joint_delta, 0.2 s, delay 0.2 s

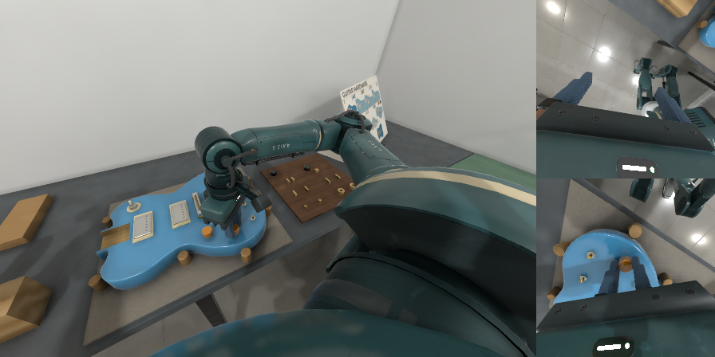R joints 82 53 -78 131 -90 97 51, 336 -178 66, 0 0 -100, -45 89 0, 24. L joints 19 136 6 108 141 -100 17, 279 369 339, 0 0 -100, 0 -100 0, 110. Torso joints 343. Base. Head -43 39. Camera 92 -59 424, 56 -53 -63, -69 -73 0

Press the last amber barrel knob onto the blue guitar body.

R501502481501489485499477 L500501501498501499499500 T499 B500500500 E500500
